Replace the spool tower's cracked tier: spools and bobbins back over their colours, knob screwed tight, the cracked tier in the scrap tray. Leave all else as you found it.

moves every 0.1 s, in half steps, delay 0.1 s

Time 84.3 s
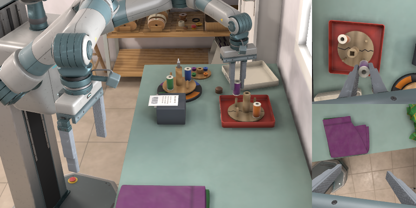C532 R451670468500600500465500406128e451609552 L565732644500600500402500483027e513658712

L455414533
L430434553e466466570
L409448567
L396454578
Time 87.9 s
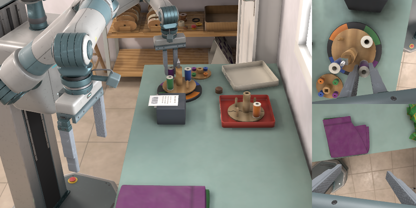C532 R451670468500600500465500406128e451609552 L501742693500600500402500483027e469672772

hold
hold
L498498501500498500518
hold
hold
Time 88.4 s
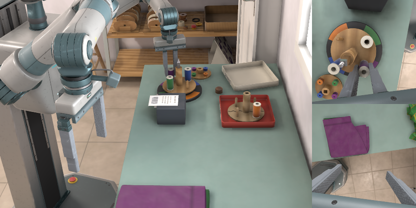C532 R451670468500600500465500406128e451609552 L501743693500600500402500482027e469672772

L497498499
hold
hold
L497494499
L497472499e501486497
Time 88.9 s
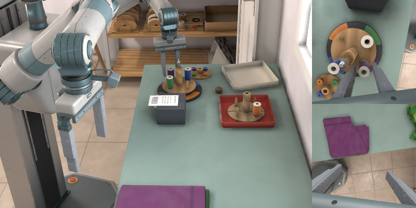C532 R451670468500600500465500406128e451609552 L501743693500600500402500482045e469672772

L499444498
L499410498
L499388498
L499378498
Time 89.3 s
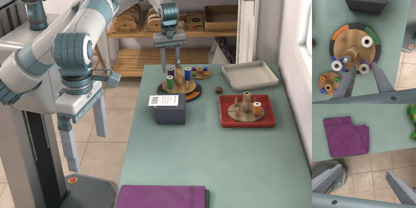C532 R451670468500600500465500406128e451609552 L501738693500600500402500482045e469670772

L502384495
L518406481
L540432462e545444460
L567462439e567442439
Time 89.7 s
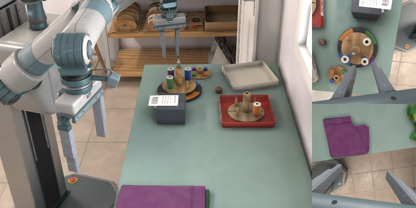C532 R451670468500600500465500406128e451609552 L502718692500600500402500482045e471665770

L587484424e579444425
L600500413e587450411
L607508408
L608514405
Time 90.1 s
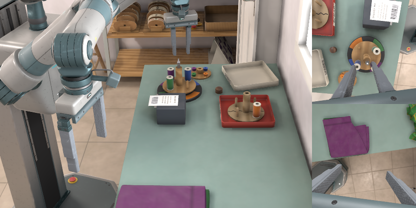C532 R451670468500600500465500406128e451609552 L514714682499600500402499482045e482656759

L608520405
L608526405
L608530405e573492391
L608532405e569496386
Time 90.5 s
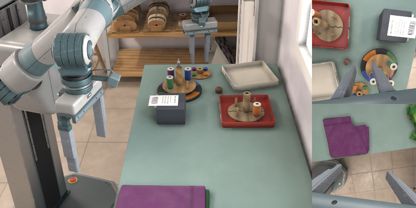C532 R451670468500600500465500406128e451609552 L532716667499600500402499482045e496651743

L608532405499502496500e566504383
L608532405e562510378
L609532407e558516373
L607532408
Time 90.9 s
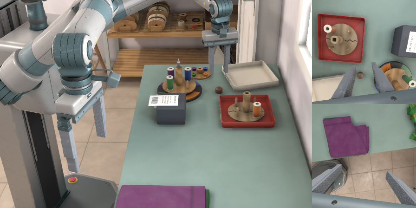C532 R451670468500600500465500406128e451609552 L550721652499600500402499482045e507651724

L607532408
L607532408
L606532411
L593528422
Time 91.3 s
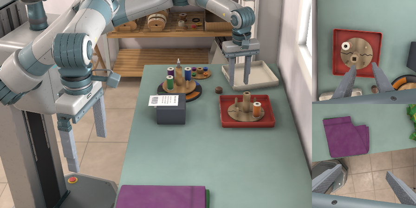C532 R451670468500600500465500406128e451609552 L568727637499600500402499482045e515655703

L573522437
L544514463
hold
hold
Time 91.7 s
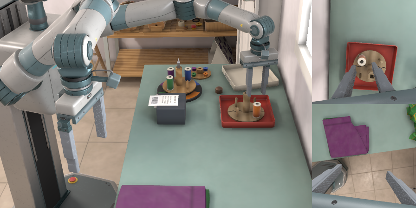C532 R451670467500600500465500406128e451609552 L581731625499600500402499483045e518660683

hold
hold
hold
hold
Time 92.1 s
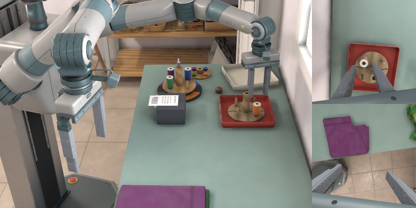C532 R451670467500600500465500406128e451609552 L582731625500600500402500483045e518660682

L498498501
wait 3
L496526501
L497552503
L497576503
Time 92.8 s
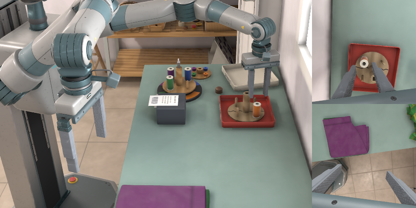C532 R451670467500600500465500406128e451609552 L582733625500600500402500483045e518661682

L499580503500500500500
L498570501
L497552499
L497530499
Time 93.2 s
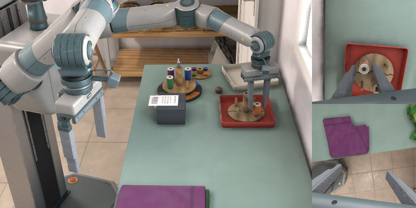C532 R451670467500600500465500406128e451609552 L582744625500600500402500482045e519667682

hold
hold
L496498501500500500460
L496498501500500500460
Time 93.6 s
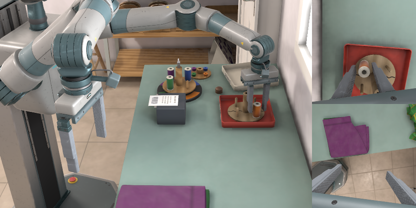C532 R451670467500600500465500406128e451609552 L582749625500600500402500483045e519670682

L496498501500500500460
L498498501500500500490
L498498501500500500490
L498498501500500500490
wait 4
L498478501
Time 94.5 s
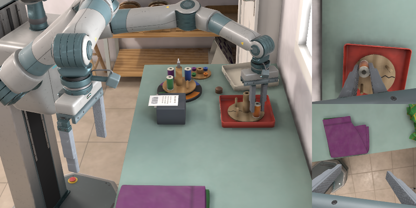C532 R451670467500600500465500406128e451609552 L582749625500600500402500483027e519670682

L498456501
L498422501
L496398501e495448487
L494382502
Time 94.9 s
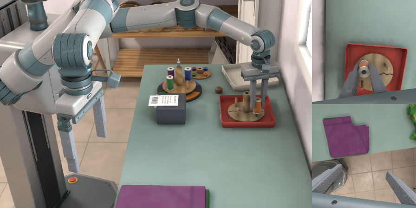C532 R451670467500600500465500406128e451609552 L582741625500600500402500483027e519667682

L491384505
L475400518
L455422533
L428442554
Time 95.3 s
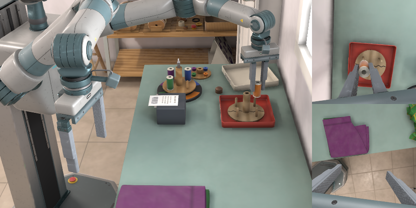C532 R451670467500600500465500406128e451609552 L581724626500600500402500482027e517657683

L406458570
L393466579
L386470584e465474627
L386470584e461480621
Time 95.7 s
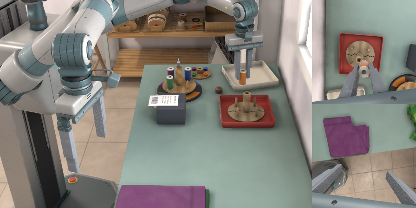C532 R451670468500600500465500406128e451609552 L566717637501600500402501483027e514650702

L384472585e455482616
L384472585e452490613
L385472586e448494608
L385470586e444498605
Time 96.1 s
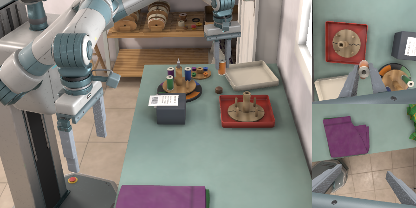C532 R451670468500600500465500406128e451609552 L548712650501600500402501483027e506647722

L384470585e442502600
L384472585e439508596
L387476581e439512590
L402488571
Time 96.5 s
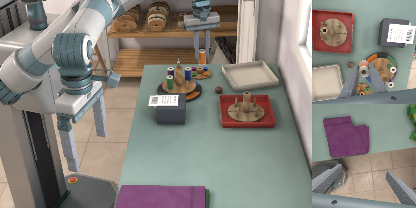C532 R451670468500600500465500406128e451609552 L530708664501600500402501483027e496647740

L420496556
L449502535
hold
hold
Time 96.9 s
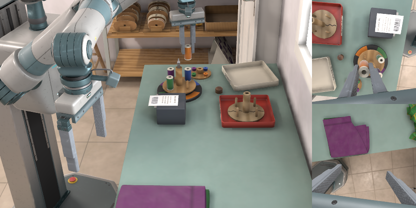C532 R451670468500600500465500406128e451609552 L518707673500600500402500483027e488650752

hold
hold
hold
L497522499
L497548499500502500500
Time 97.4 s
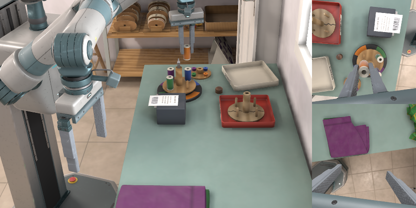C532 R451670468500600500465500406128e451609552 L518707674500600500402500483027e488650752

L497578499
L497596499e508534504
L497600499
L497594499
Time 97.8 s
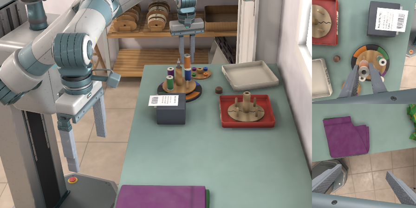C532 R451670468500600500465500406128e451609552 L518720673500600500401500483027e488654753

L497580499
L496568499
L497562499
L497562499
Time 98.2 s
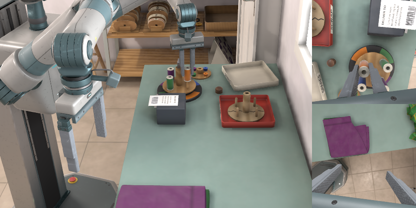C532 R451670468500600500465500406128e451609552 L518734673500600500401500483027e490660753

L497552499
L498540501
L498522501
hold
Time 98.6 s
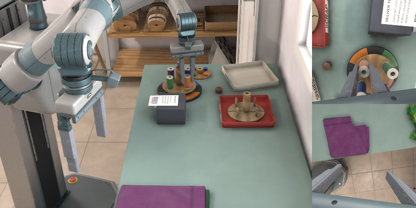C532 R451670468500600500465500406128e451609552 L518742673500600500401500483027e490663753

hold
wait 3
L497498497
hold
hold
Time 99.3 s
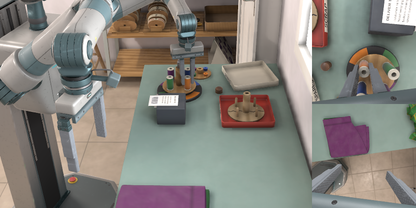C532 R451670468500600500465500406128e451609552 L518743673500600500401500483027e490664753

hold
hold
L499498498500500500518
hold
hold
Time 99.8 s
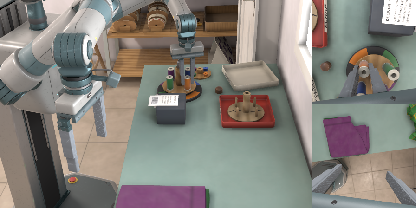C532 R451670468500600500465500406128e451609552 L518743673500600500401500483029e491664753

L497498499
L497484499e499486498
L497458499
L497424499
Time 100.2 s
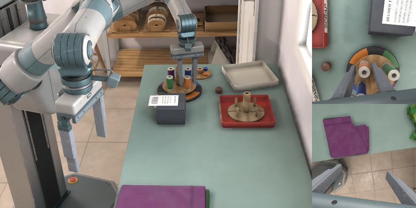C532 R451670468500600500465500406128e451609552 L518743673500600500401500483045e491664753

L497394499
L498380501
L499376504
L505394519500502500500e485464505
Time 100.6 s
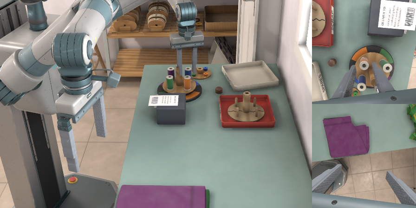C532 R451670468500600500465500406128e451609552 L518729673500600500401500483045e489658753

L511420543500506500500
L523458575502512499500
L533492603502516499500
L540526617502518499500
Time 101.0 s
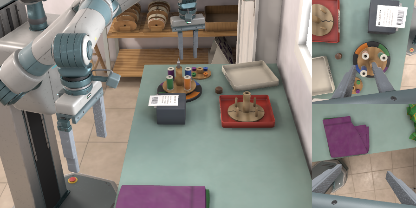C532 R451670467500600500465500406128e451609552 L520714679500600499401500486045e485655756

L541556619500518500500
L537580614500516500500
L534594605502516499500
L532604599502514499500
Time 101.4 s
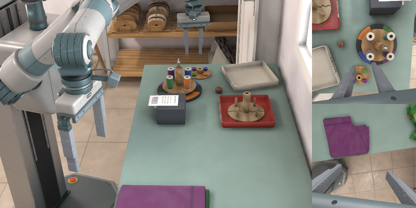C532 R451670468500600500465500406128e451609552 L527721698500600499400500496045e476664766

L530608594502514499500
L526604584501512497500
L521588569501510497500
L515562548e488510507
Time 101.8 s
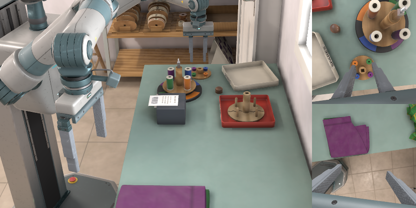C532 R451670468500600500465500406128e451609552 L532739713499600500400499504045e470672771

L507534525
hold
hold
hold
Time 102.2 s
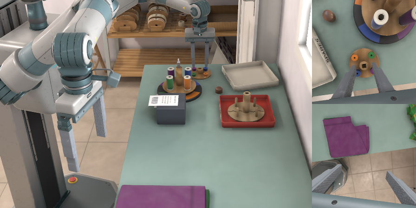C532 R451670468500600500465500406128e451609552 L534747719500600500400500507045e468673773

hold
L498516501500502500500
L498534501500504500500
L497544499
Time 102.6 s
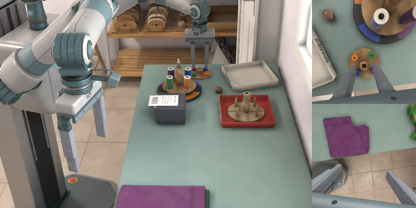C532 R451670468500600500465500406128e451609552 L534748719500600500400500507045e468673773

L497540499
L497526499
hold
hold
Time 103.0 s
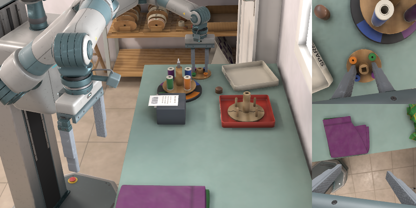C532 R451670468500600500465500406128e451609552 L534755720500600500400500508045e468674772

L497498499500500500460
L497496499500500500460
L497496499500500500460
L497496499500500500476
